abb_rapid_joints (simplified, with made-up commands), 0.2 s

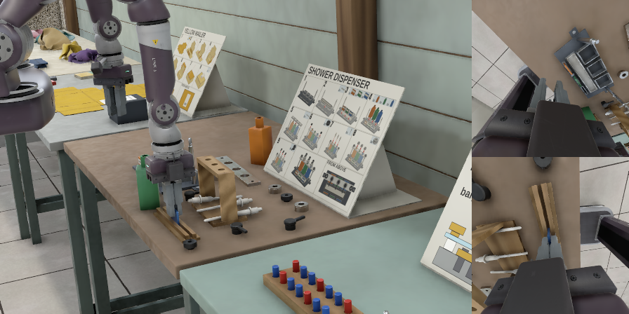R joints 13 40 43 95 -5 2 75, 361 -261 41, 0 0 -100, -99 -10 0, 5. L joints 6 12 40 118 0 11 40, 323 214 172, 0 0 -100, 72 -69 0, 20. Torso joints 805. Base. Camera 63 -1848 615, 26 92 -28, 95 -29 -7
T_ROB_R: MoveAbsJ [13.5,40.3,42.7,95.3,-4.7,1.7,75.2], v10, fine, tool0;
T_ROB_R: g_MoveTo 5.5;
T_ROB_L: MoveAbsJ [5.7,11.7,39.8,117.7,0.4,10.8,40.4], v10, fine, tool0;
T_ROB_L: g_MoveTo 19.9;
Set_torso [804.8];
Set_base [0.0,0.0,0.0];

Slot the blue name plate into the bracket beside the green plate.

T_ROB_R: MoveAbsJ [13.5,40.2,42.7,95.3,-4.7,1.7,75.2], v10, fine, tool0;
T_ROB_R: g_MoveTo 0.0;
